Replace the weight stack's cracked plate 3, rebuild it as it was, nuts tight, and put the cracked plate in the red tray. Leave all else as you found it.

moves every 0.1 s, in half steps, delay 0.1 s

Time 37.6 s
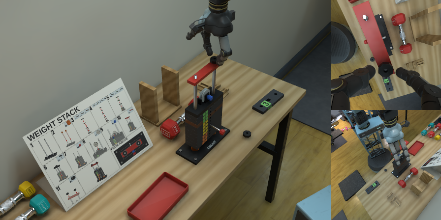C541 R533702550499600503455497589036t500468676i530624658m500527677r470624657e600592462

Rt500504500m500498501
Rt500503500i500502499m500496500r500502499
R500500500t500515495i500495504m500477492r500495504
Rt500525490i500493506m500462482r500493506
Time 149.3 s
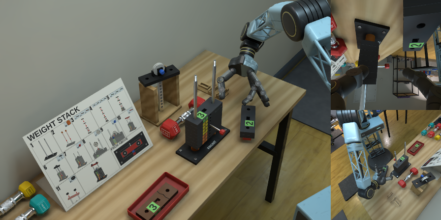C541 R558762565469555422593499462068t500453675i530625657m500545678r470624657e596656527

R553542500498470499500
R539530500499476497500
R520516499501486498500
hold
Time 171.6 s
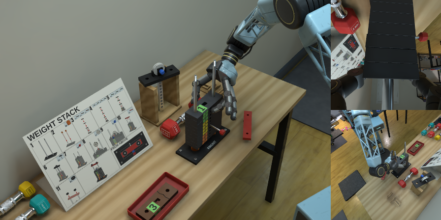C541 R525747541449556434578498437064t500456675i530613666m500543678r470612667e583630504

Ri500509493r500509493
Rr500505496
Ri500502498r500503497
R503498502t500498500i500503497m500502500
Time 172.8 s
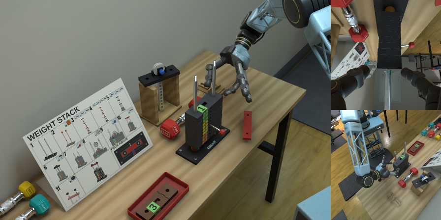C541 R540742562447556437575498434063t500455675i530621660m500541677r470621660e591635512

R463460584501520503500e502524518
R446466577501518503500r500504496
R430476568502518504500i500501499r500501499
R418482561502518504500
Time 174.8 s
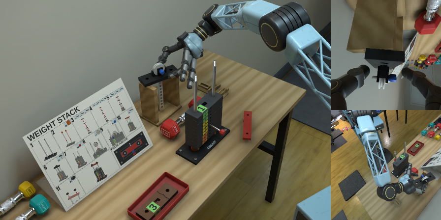C541 R489742588428555458552502414064t500455676i530625657m500543678r470625657e578657519

R476504486t500503499m500496499r500499501
R479504488t500512498i500496503m500483497r500496504
R488502492t500503500i500499500m500498500r500499500
Rt500508499i500498502m500490499r500499501
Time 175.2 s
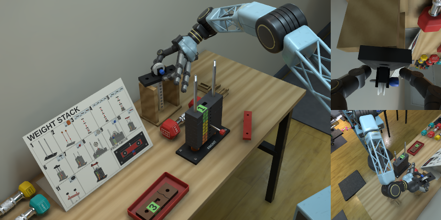C541 R485742586428555458551502414048t500461675i530622659m500532677r470623659e576657517

Rt500498501i500503498m500507502r500503497
R500500500m500500501r500504496
Rt500499501m500498501r500503497
hold
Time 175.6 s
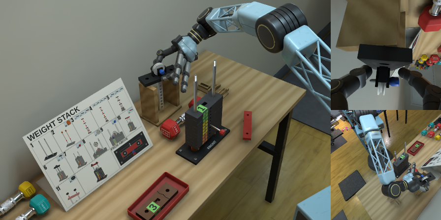C541 R485742586428555458551502414052t500460676i530625657m500535678r470621660e576657517

Rm500495500
Rm500495500
Rm500495500
Rt500502499m500499499
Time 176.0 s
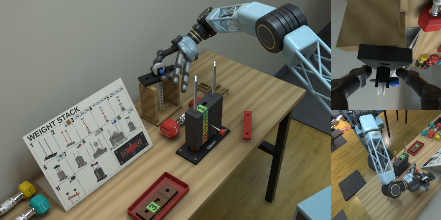C541 R485742586428555458551502414047t500459676i530625657m500530678r470621660e576657517

Rt500513497i500498501m500483495r500501499
Rt500525493i500495504m500467486r500498502
Rt500532489i500491507m500457479r500494505
Rt500527491i500492506m500460480r500493506
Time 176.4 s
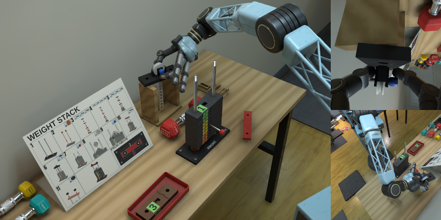C541 R485742585428555458552502414032t500468674i530618663m500523676r470619662e576657517

Ri500495504m500461480r500492506
Ri500498501r500493505
hold
R500500500i500499500r500499501
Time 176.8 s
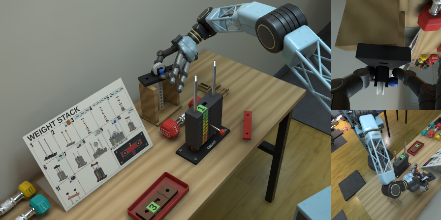C541 R485742585428555458552502414032t500468675i530609670m500523677r470608670e576657517

R500492500i500495503
R499482502i500493504
R499472502t500522492i500493504m500464483
R500462500t500525490m500461479
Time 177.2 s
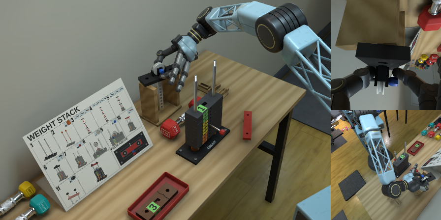C541 R484741586428555458551502414031t500468675i530603673m500523677r470608670e576656517

R503470499i500496502
R504478501i500496502
hold
R503490499501500503500
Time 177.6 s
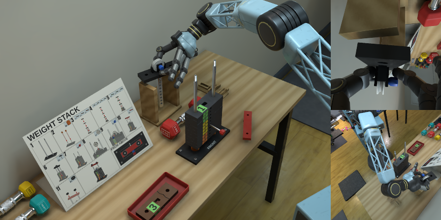C541 R484737586428555458551502414031t500468675i530599675m500523677r470608670e577654516

hold
Ri500498501
hold
R506488499
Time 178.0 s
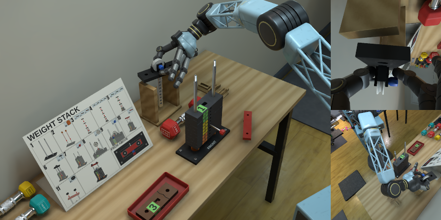C541 R484737586428554458551502414031t500468675i530597676m500523677r470608670e577654517

R511472495
R517450490
R525420481
R531404475e513426463
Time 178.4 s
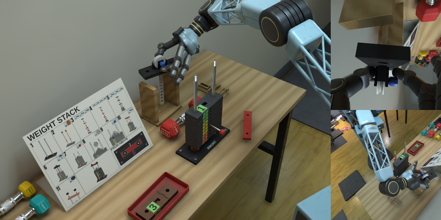C541 R487729584427554458551502414031t500468675i530597676m500523677r470608670e579646514

R535394470e517420456
R536394464
R540392462
R542394459
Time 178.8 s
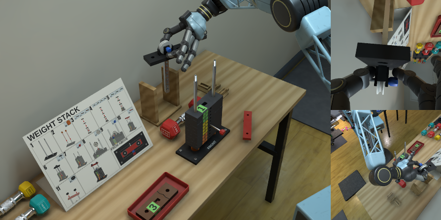C541 R494710578427554458551502414031t500468675i530597676m500523677r470608670e582633506

R544400453
R547408445500496500500
R554426435501486498500
R558448425501476498500e520456460
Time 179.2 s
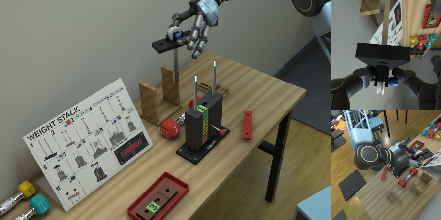C541 R503691567428554457552503415031t500468675i530597676m500523677r470608670e590616495

R560480422500470500500
R561504420500466500500
R568518425500468500500
R566520434500472500500
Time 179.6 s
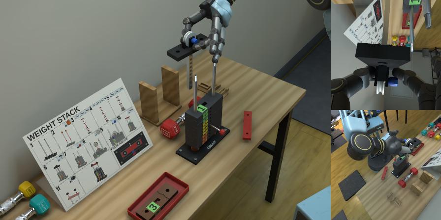C541 R518689548440555442571503429031t500468675i530596676m500523677r470608670e595607486

R556514446499480497500
R542508463499488497500
R525502481
hold
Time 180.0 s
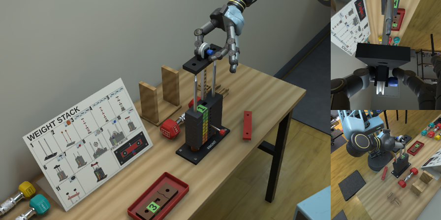C541 R527692539446555437577502436031t500468675i530597676m500523677r470608670e598604483

R503496502500498500500
hold
hold
R503504499
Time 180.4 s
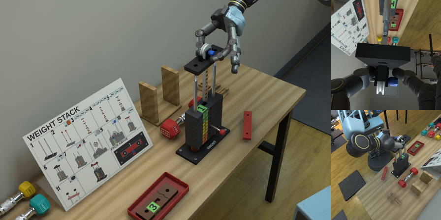C541 R527692539446555436577502437031t500468675i530596676m500523677r470608670e598604484

R503514499499498502500
R503520499
R502516501
R503506499
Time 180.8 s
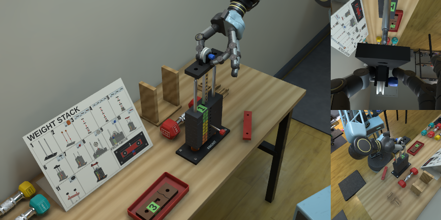C541 R527696539447555435578502437031t500468675i530596676m500523677r470608670e597606485

hold
hold
hold
hold
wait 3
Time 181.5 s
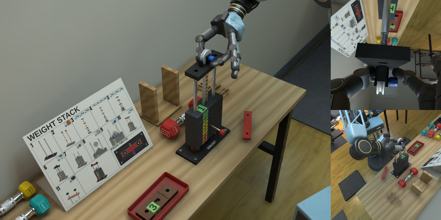C541 R527697539447555435578502437031t500468675i530597676m500523677r470608670e597606486

R503502499
R503514499
R502520501
R502520501
R503518499
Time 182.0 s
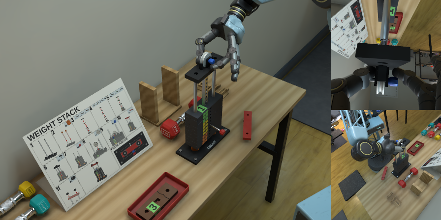C541 R527701539447555435578502437031t500468675i530596676m500523677r470608670e596607487

R503516499
R502508501
hold
hold
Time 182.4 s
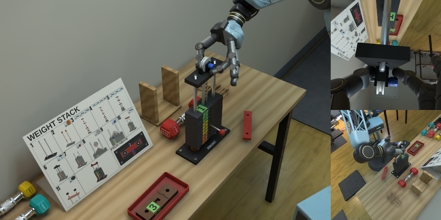C541 R527705539447555435578502437031t500468675i530596676m500523677r470608670e595609489

R503492499
hold
R503496499
R503510499
R503528499
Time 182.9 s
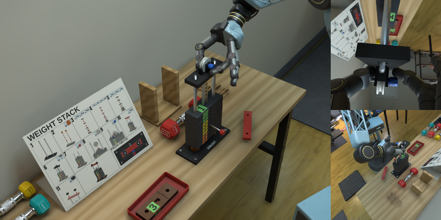C541 R527705539447555436578502437031t500468675i530596676m500523677r470608670e595609488

R502538501
R502542501
R503546499e483522515
R504548501
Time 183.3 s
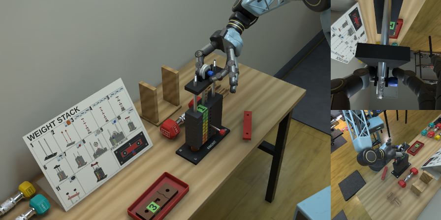C541 R527714539447555435578502437031t500468675i530597676m500523677r470608670e593612492

R503550499
R502550501
R502550501
R502548501
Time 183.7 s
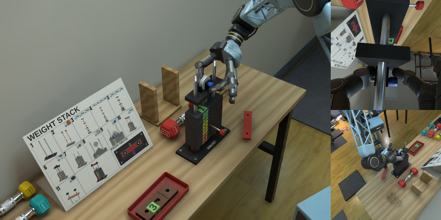C541 R527727539447554435578502437031t500468675i530596676m500523677r470608670e589619497

R503540499
R503530499
R503522499
R503520499m500462480
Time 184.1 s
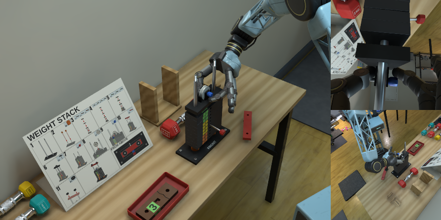C541 R527737539447555435578502437031t500468675i530596676m500523677r470608670e588623500

R503510499t500518494i500507496m500473487r500504497
Rt500503499i500519488m500496498r500511491
Rt500492501i500521487m500514501r500511492
Rt500490501i500518488m500518501r500511492
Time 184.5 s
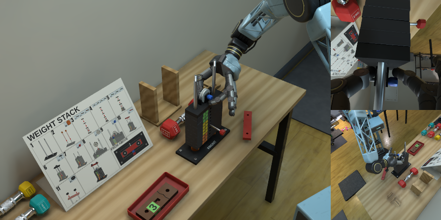C541 R527739539446554435578502437032t500468675i530607670m500523677r470614666e587623501

Rt500489501i500513490m500520501r500509493
Rt500490501i500508493m500511501
Rt500492501m500502501
hold
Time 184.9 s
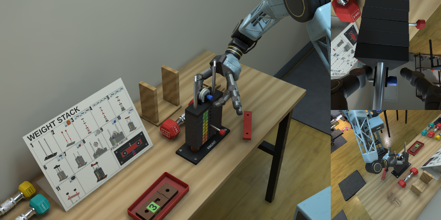C541 R527739539446555436578502437059t500459676i530623659m500541678r470623658e588623501

Rm500497500
Rt500502500
Rt500504500
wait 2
Rt500503500
R500500500t500503499
Rt500503499
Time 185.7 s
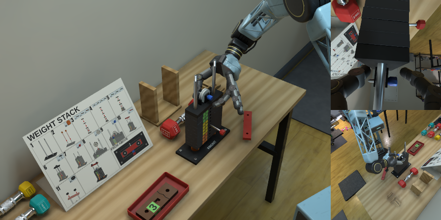C541 R527739539447555436578502437057t500459676i530625657m500539678r470625657e587623501

Rt500503499
R500500500
hold
Rt500502500
R508498510t500498500m500503500
R521496526t500494500m500506500
R537492549t500493500m500506500
R550488565
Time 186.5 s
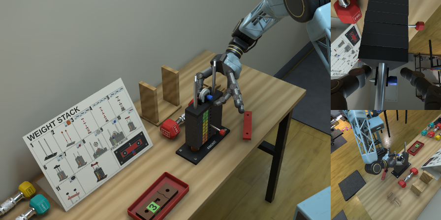C541 R530738543447555436578502437063t500456676i530625657m500542678r470625657e589625503

R558490575505496496500t500505500m500495500
R563498579515490488500t500508500m500491500
R563518567529482479500t500503500m500498500e486508500
R567542548542474470500t500508499i500497503m500488498r500498502
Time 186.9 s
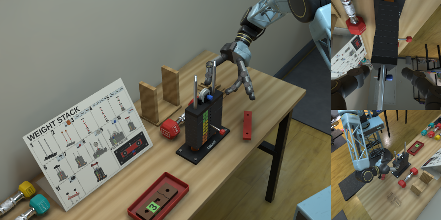C541 R543738559453562437581502442058t500458676i530625657m500539678r470625657e591629508

R563564521550470469500t500501500i500500501m500498500r500500499
R560578497551472471500t500504500m500495500
R555588479550474473500t500505500m500493499r500500499
R549592470548476475500t500516496i500497503m500476493r500499501
